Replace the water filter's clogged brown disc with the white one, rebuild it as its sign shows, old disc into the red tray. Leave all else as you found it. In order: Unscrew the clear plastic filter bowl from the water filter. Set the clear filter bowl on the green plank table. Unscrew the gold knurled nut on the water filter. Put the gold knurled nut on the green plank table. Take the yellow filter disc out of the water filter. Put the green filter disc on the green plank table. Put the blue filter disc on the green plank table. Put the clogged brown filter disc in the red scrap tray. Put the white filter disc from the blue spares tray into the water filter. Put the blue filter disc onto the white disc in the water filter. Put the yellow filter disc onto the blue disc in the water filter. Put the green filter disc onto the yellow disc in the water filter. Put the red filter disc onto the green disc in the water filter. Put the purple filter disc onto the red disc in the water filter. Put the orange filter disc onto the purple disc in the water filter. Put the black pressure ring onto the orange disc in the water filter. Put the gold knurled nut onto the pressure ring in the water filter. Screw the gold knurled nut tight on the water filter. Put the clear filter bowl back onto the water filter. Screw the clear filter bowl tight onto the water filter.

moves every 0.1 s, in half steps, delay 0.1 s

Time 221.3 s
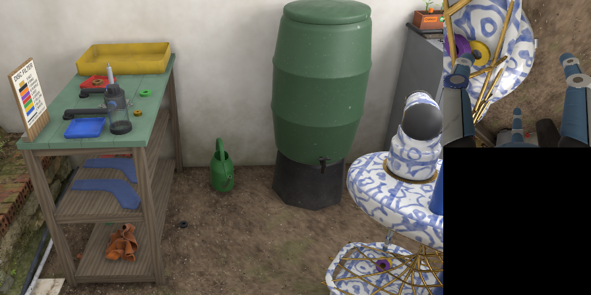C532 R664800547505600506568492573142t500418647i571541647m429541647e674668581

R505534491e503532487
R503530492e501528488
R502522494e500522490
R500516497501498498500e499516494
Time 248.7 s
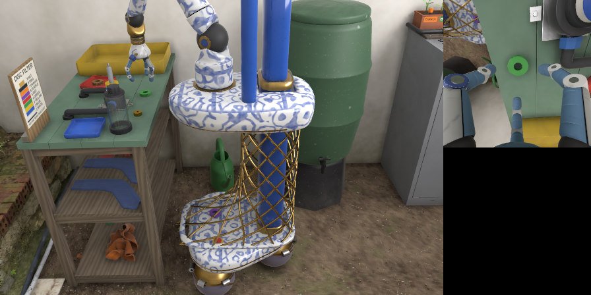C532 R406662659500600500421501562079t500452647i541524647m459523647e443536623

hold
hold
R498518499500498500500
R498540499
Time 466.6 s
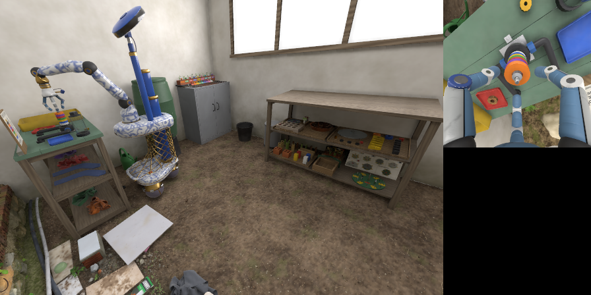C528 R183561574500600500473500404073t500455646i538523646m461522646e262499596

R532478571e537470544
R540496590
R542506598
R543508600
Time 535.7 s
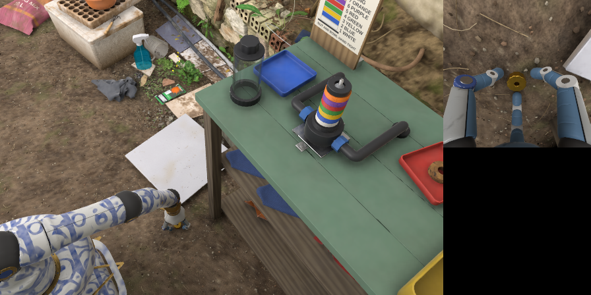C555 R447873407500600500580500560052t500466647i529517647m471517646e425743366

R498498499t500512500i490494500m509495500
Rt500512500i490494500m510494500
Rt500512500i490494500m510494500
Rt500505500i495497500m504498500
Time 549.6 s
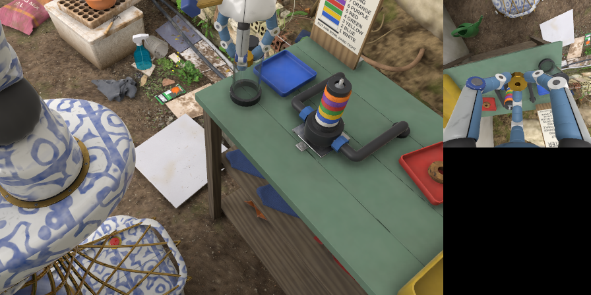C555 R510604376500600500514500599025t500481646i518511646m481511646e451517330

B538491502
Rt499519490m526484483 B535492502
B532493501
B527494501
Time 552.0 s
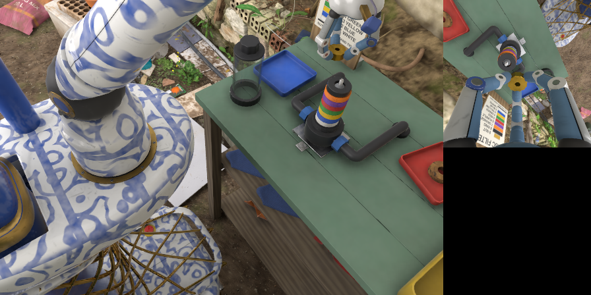C555 R552612386500600500406500534025t500481646i518511646m481511646e500535326

R523524500498420501500
R517526501500420500500
R513528501500422500500e528540482
R508532498499432498500
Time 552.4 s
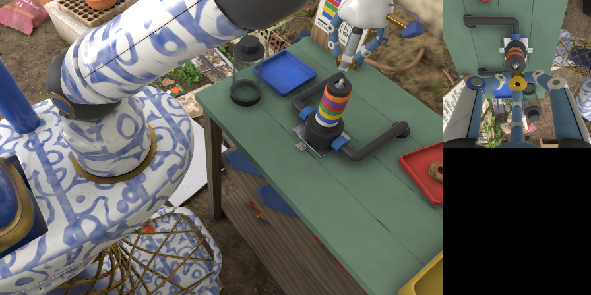C555 R557617387499600500403499474025t500481646i518511646m481511646e508544323

R504532499500446500500
R501520502500470500500
R500508500500490500500
R498500501t499519490i475485484m527486483
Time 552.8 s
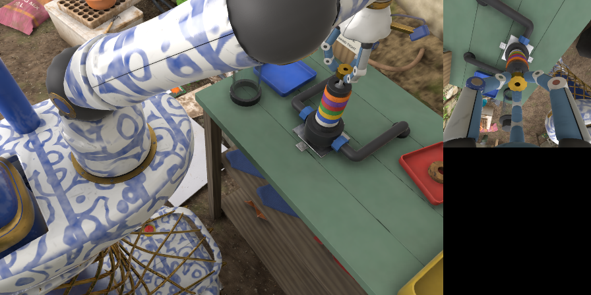C555 R558623386500600500417500444025t500481646i518511646m481511646e510548322

hold
hold
hold
R501508498
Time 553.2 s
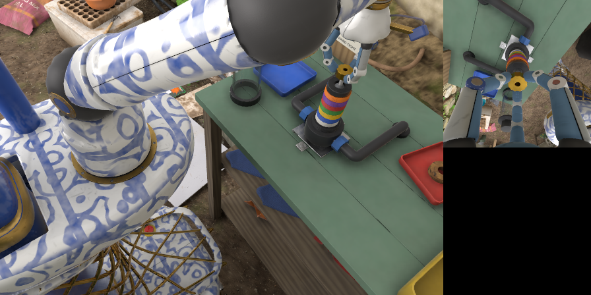C555 R558623387500600500417500444025t500481646i518510646m481511646e510548322

R501518498
R502518499
R500514500
R500508500
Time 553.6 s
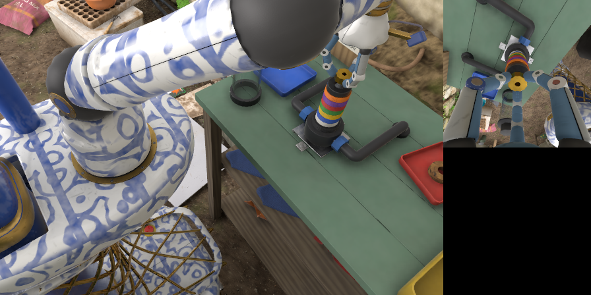C555 R558626386500600500417500444025t500481646i518510646m481511646e511549322

hold
hold
hold
R500504500t499521489i472485481m528483481
R500510500500508500500t499522488i471484480m529483480
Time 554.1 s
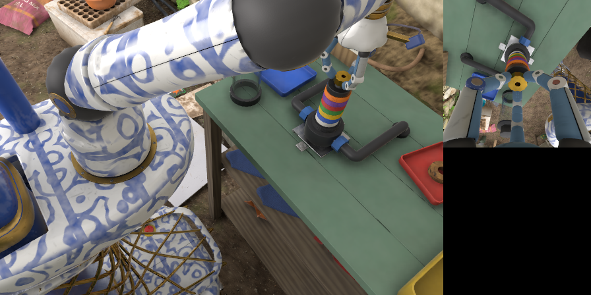C555 R558627386500600500417500444025t500481646i518510646m481511646e511549322

R500508500499546498500t499522488
R500502500499588498500t499522488m529483480e489478513
R500498500501610498500
R500498500502612499500
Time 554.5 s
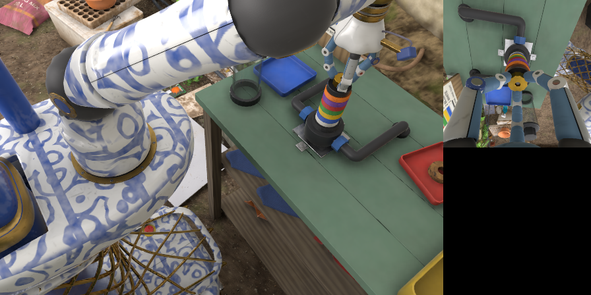C555 R558629386500600500400500497025t500481646i518510646m481511646e509545324

R501498502502612499500
R501498502499612498500
R501498502499612498500e485474527
R501498502502612499500
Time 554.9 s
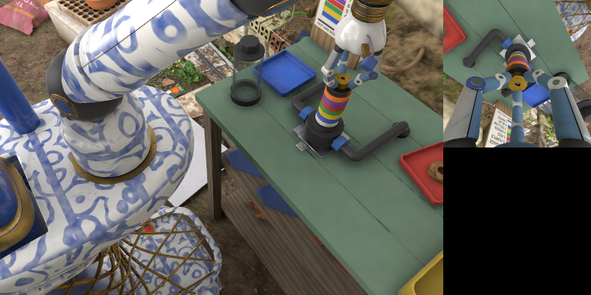C555 R558629386500600499432500573025t500481646i519510646m482511646e505539330

R501498502502612499500
R501498502501614498500
R501498502499612498500
R502498501500612500500i470486480e487486528
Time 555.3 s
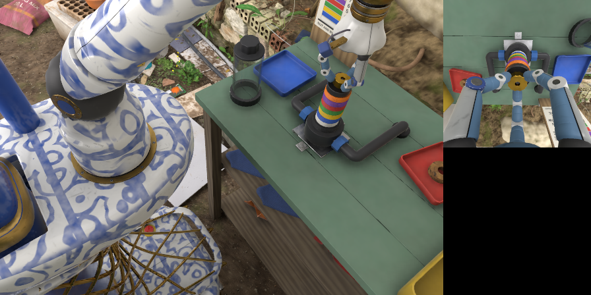C555 R558629386500600500510500600025t500480646i518510646m482511646e501533337

R502498501502612499500
R502498501501614498500
R503500503499612498500
R502500501499612498500e490490524
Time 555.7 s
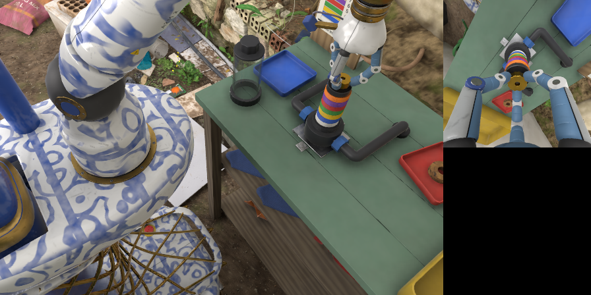C555 R558629386500600500582500558025t500480646i518510646m481510646e498530344

R502500501501612498500
R502498501501612498500
R502498501502612499500
R502500499502614499500
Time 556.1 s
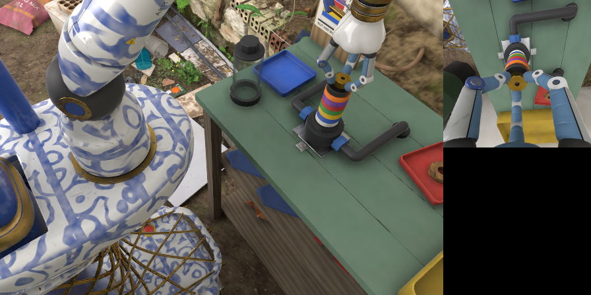C555 R558629386500600500597500477025t500480646i518510646m481510646e496528349

R502500499499614498500
R500500500499612498500e491496521
R500500500499612498500
R500498500500612500500
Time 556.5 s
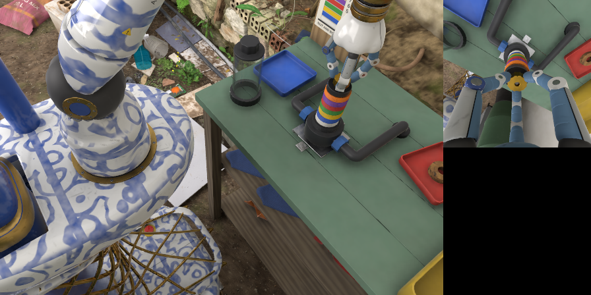C555 R558629386500600500547500412025t500480646i518510646m481510646e494527354

R500498500500612500500
R500500500499614498500
R500500500499614498500
R498498501499612498500e494498516
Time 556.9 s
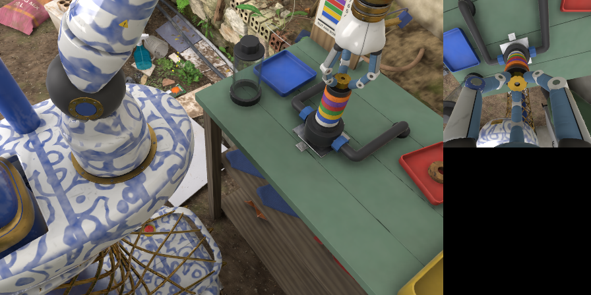C555 R558629386500600500464500407025t500480646i518510646m481510646e492527360

R498498501499612498500
R500500500501608498500
R498502501500588500500e485502550
R498502501501568502500e477510587
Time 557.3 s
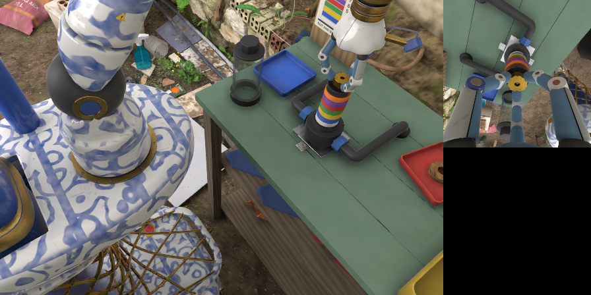C555 R558629386500600500409500458025t500480646i518510646m481510646e490527366

R499500502500556500500t499523488i472485481e470520608
R499498502499552498500e470532610
R499496502499532498500e479526574
R499496502
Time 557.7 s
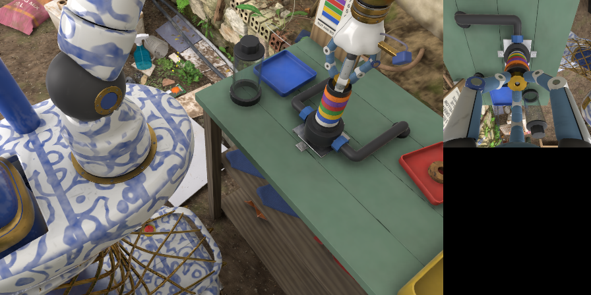C555 R558629386500600500400500493025t500480646i519510646m482511645e484531386

Rt499523488m527483482
hold
R499500502501500502500t500519491i476488486m523486486
R499498502t500507497i490495496m509494496
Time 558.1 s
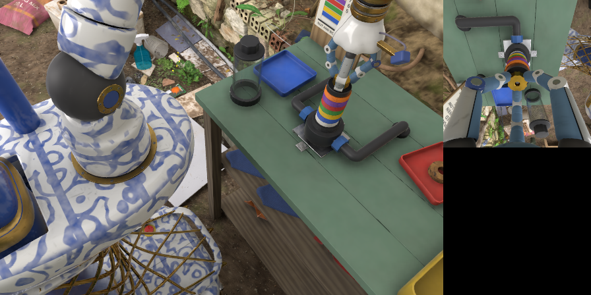C555 R558629386500600500400500494025t500480646i519510646m482510646e484532386

Rt500499500i500500501m500501500e498504509
R499498502t500499500i501501500m499501500
Rt500498500m498501500
Rt500498500i500501499m498501500
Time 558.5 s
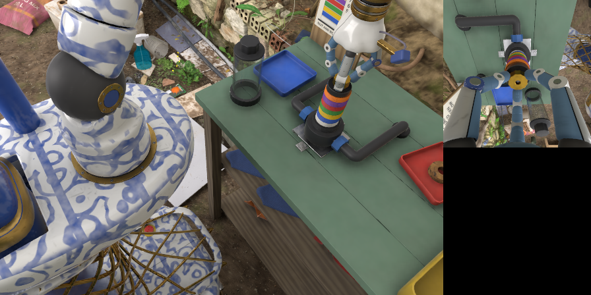C555 R558628386500600500400500494031t500478647i522511647m481512646e484532388

R499500498498494501500t500495500i502502499m495502500
R499500498498458501500t500494499i503503499e501498498
R499500498500414500500t500496500i504503500
R499500498500392500500t500498500i502502500
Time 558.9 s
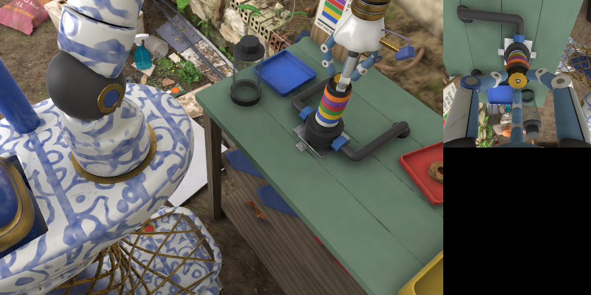C555 R558628386500600500407500462040t500472646i524513646m476513646e484531386

R499500498500388500500m499501500
R500500500501388502500
R500500500501388502500
R500498500500388500500
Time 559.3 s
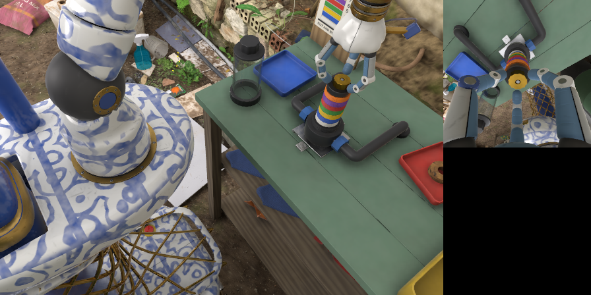C555 R558629386500600500467500406041t500471646i525514646m475514646e486529380

R500498500500388500500
R500498500500390500500
R502500499500388500500
R499500498501388502500
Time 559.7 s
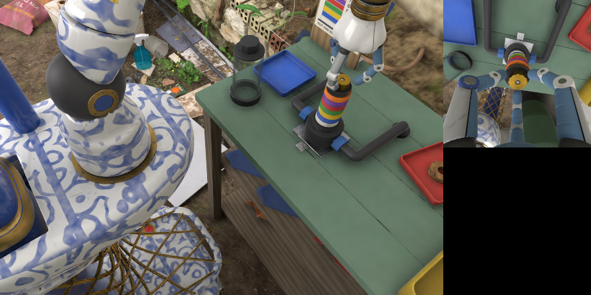C555 R558628386500600500548500412041t500471646i525514646m475514646e487527374

R500498500501388502500
R500498500500388500500
R500500500500388500500
R500500500501390502500
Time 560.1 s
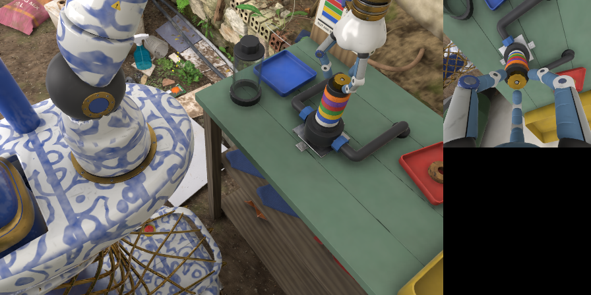C555 R558628386500600500598500479041t500471646i525514646m475514646e488526369

R502500499499390502500
R499500498498388501500
R500500500500388500500
R500498500501388502500
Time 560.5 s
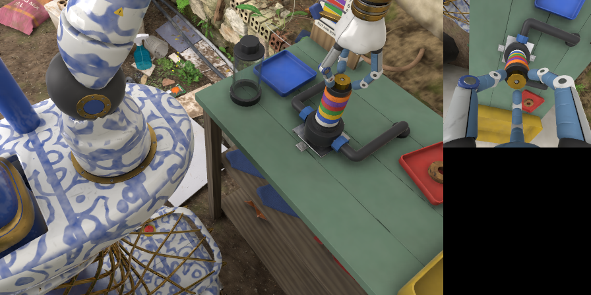C555 R558628386500600500581500558041t500471646i525514646m475514646e490526364

R500498500501388502500
R500500500500388500500
R500500500500388500500
R500500500498388501500
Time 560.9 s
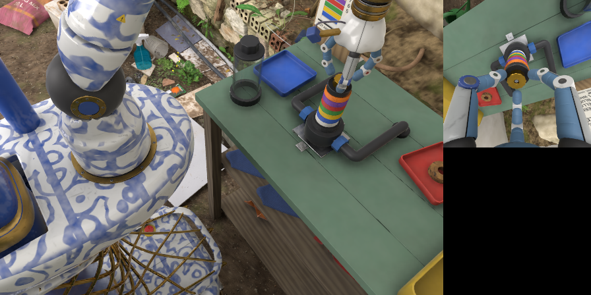C555 R558628386500600500510500599041t500471646i525514646m475514646e492526360

R500500500498388501500
R499500498501388502500
R499500498501388502500
R500500500500388500500
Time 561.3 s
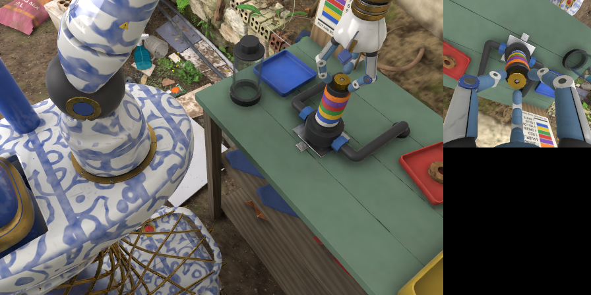C555 R558628386500600500432500574041t500471646i525514646m475514646e493527355

R500500500500390500500
R500500500498388501500
R500498500498388501500
R500498500501388502500
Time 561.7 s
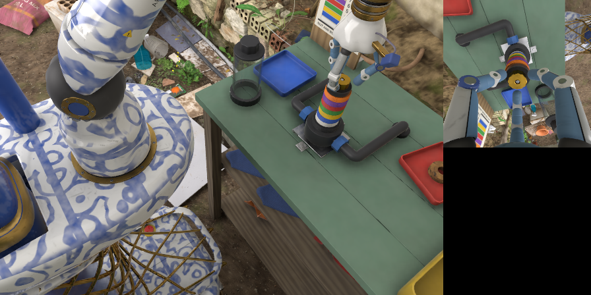C555 R558628386500600499400500498041t500471646i525514646m475514646e495528350

R500500500501394502500e519516457
R500502500500432500500
R501500498500474500500e507506481
hold
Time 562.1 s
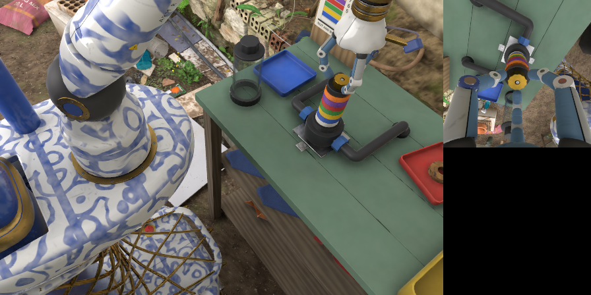C555 R558628386500600500414500448041t500471646i525514646m475514646e498530344

R500500500
Rt500502500i499499500
R498500501500496500500t500508500i494497500m506497500e505506488
R500500500500490500500t500511500i490495500m509495500e511510478
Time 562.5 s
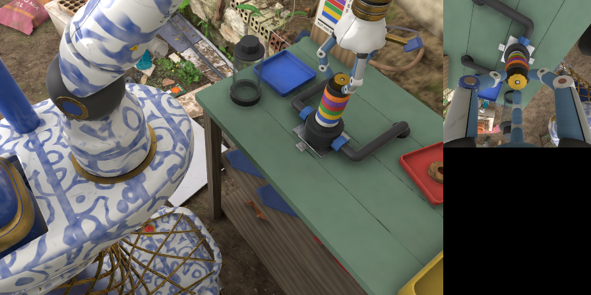C555 R558628386500600500415500447039t500474647i524514646m476514646e499530343

Rt500505500i491495500e508508483
Rt500499500i496498500m503498500
Rt500508496i491494495m509495495
R500500500500504500500t500518491i480489488m520489488
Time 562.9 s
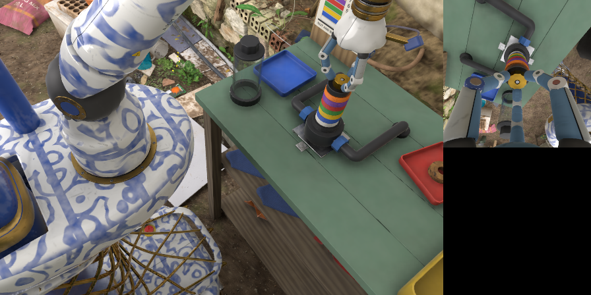C555 R558628386500600500417500445029t500478647i519511647m480511647e500531341

R500500500500542500500t500526486i471484479m529484480e501502496
R500498500501586498500i472484480
R500500500501608498500t500523488i472484481
R499498502500612500500
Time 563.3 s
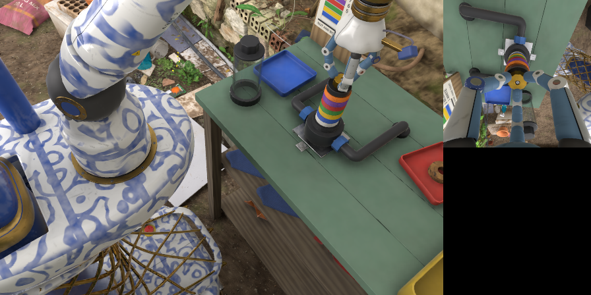C555 R558628386500600500400500495025t500480646i518510646m482511646e498530343

R500498500500612500500
R500498500499614498500
R501498502499612498500
R501498502502612499500
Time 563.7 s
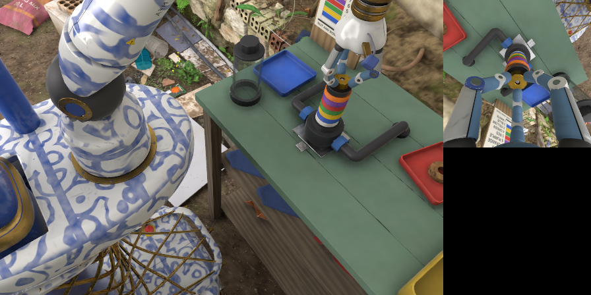C555 R558628386500600500431500572025t500480646i518510646m482511645e496528349

R501498502502612499500m527483482
R501500502500612500500
R501500502499612498500
R501498502499614498500
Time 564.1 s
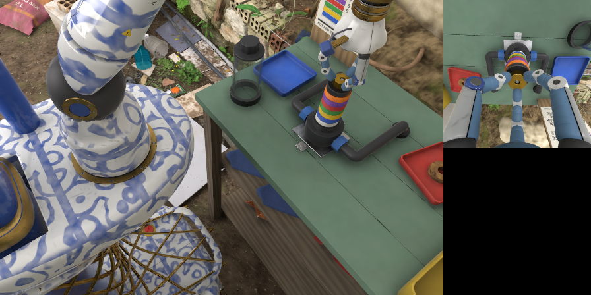C555 R558628386500600500508500600025t500480646i518510646m482511645e494527354

R501498502501612498500
R501500502502612499500
R501500502500612500500
R501500502500612500500
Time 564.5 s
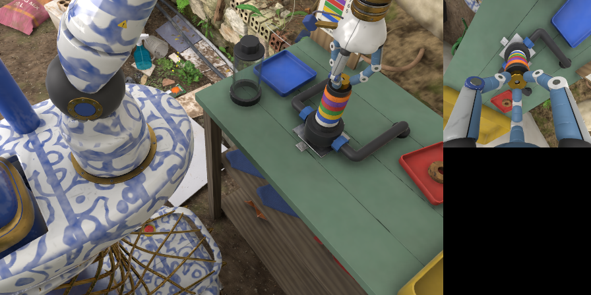C555 R558628386500600500580500560025t500480646i518510646m482510645e492527359

R501500502501614498500
R500500500501612498500
R501498502500612500500
R502498499500612500500
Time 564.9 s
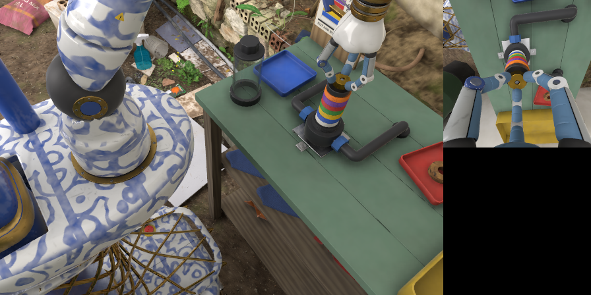C555 R558628386500600500598500479025t500480646i518510646m481510645e490526364

R500500500499612498500
R500500500499614498500
R500500500500612500500
R500498500502612499500
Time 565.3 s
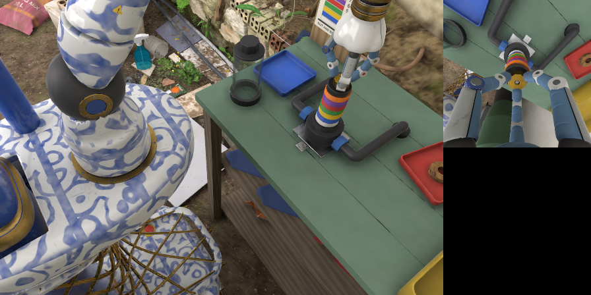C555 R558628386500600500549500413025t500480646i518510646m481510645e489527368

R500500500499614498500
R498500501499612498500
R499500502500614500500
R500498500500614500500
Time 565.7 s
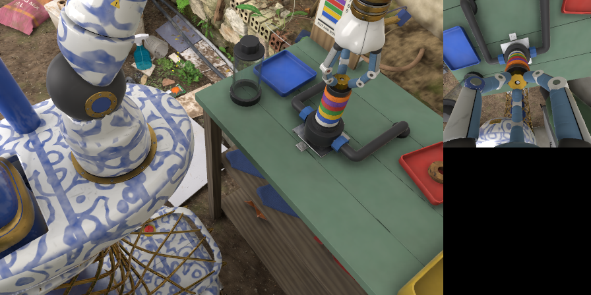C555 R558628386500600500466500406025t500480646i518510646m482511645e487527374

R500498500500612500500
R498500501499608498500
R498500501499594498500
R499500502500576500500
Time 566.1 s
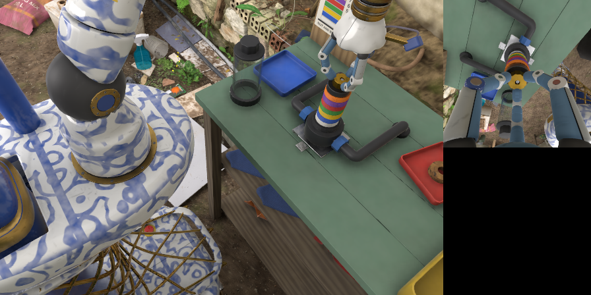C555 R558628386500600500409500458025t500480646i518510646m482511645e486529379

R498500501501568502500e495514535
R498500501500552500500e489520551
R499498502500524500500
hold
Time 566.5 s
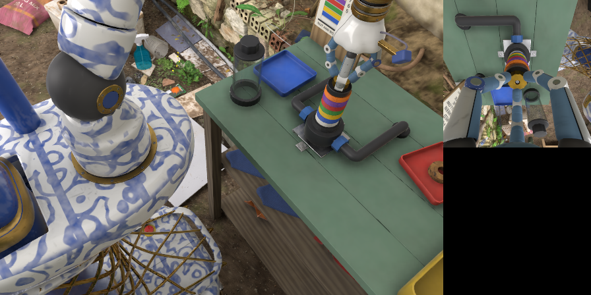C555 R558628386500600500400500494025t500480646i519510646m482510645e484532386

hold
hold
Rt500512495i485492493m514491493
Rt500501500i499500500m500500501
Rt500499500i501500500m499500500
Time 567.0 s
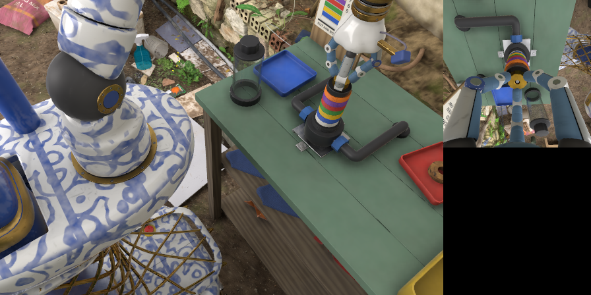C555 R558628386500600500400500494027t500479646i519510646m482511646e484532386

Rt500499500i501501500m499501500
Rt500499499i501501499m499501499
Rt500498499i501501499m498501499
Rt500494500i503503500m495503500
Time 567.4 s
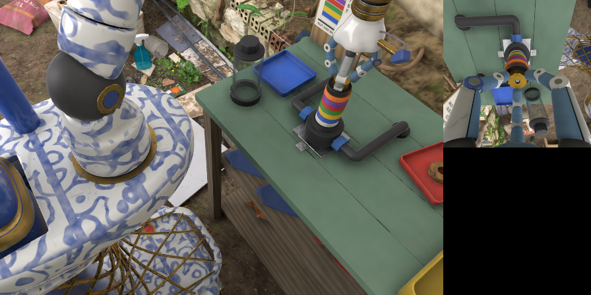C555 R558628386500600500400500494031t500476646i522511646m480512646e484532386

R500500500t500494500i504504500
Ri503503501
Rt500499500
hold
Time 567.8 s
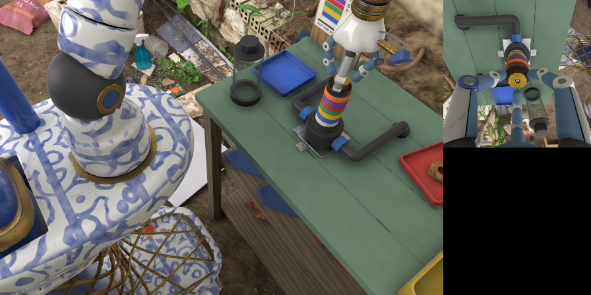C555 R558628386500600500400500494042t500471646i526515647m475515647e484532386

Rm499500501
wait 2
R500500500500474500500e496504509
R500500500500430500500
R500500500500400500500
R501498498500390500500
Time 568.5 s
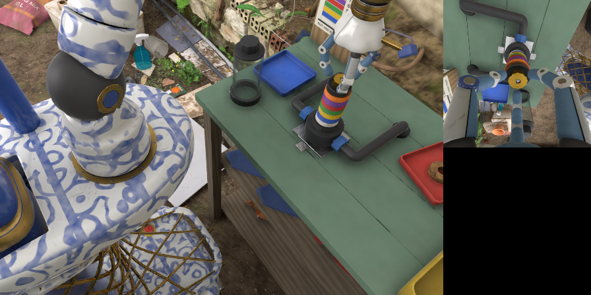C555 R558629386500600500413500451042t500471646i526515647m475514647e485531385

R500498500500388500500
R500500500500388500500
R500500500500388500500
R500500500500388500500
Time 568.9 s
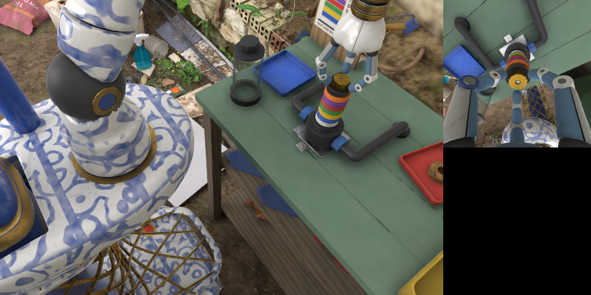C555 R558629386500600500479500402042t500471646i526515647m475514647e486529379

R500498500500388500500
R501498498501388502500
R501500498501388502500
R500500500500390500500
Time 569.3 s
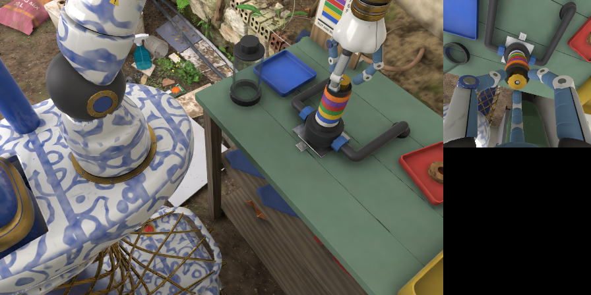C555 R558629386500600500559500419042t500471646i526515647m475514647e487527373

R498500501500388500500
R500498500501388502500
R502500499501388502500
R500500500500388500500
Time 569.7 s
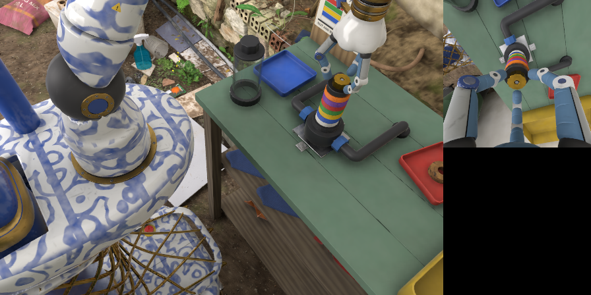C555 R558628386500600500600500490042t500471646i526515647m475514647e489527368

R500500500500388500500
R500500500498390501500
R500500500498388501500
R500500500501386502500
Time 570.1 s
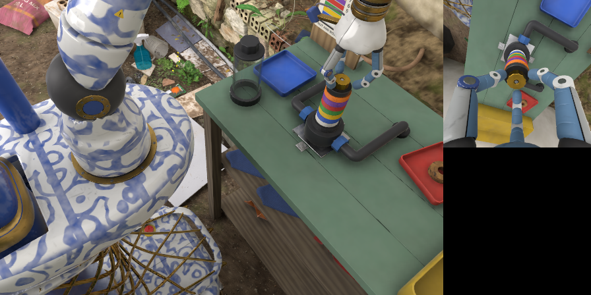C555 R558629386500600500573500568042t500471646i526515647m475514647e490526364

R500498500501388502500
R500500500500390500500
R500500500500388500500
R499500498498388501500
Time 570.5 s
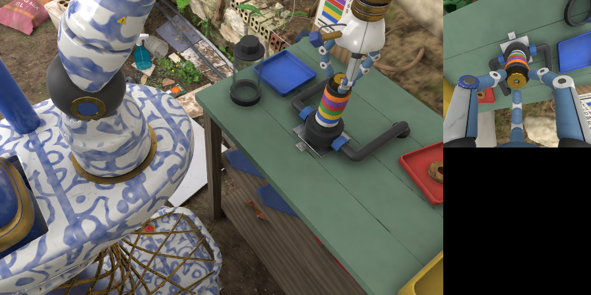C555 R558628386500600500497500600042t500471646i526515647m475514647e492526359

R499500498498388501500
R500500500499388502500
R500500500501388502500
R500500500500390500500
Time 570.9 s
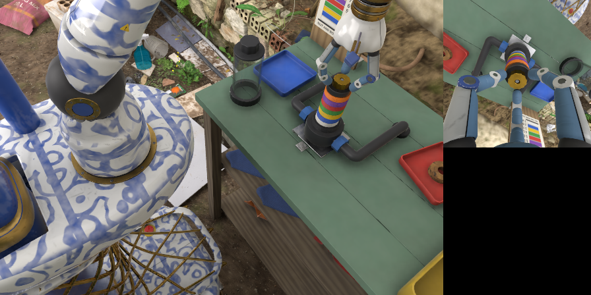C555 R558629386500600500417500556042t500471646i526515647m475514647e494527354

R500500500500390500500
R500500500498388501500
R502500499501388502500
R500500500501388502500e517510464
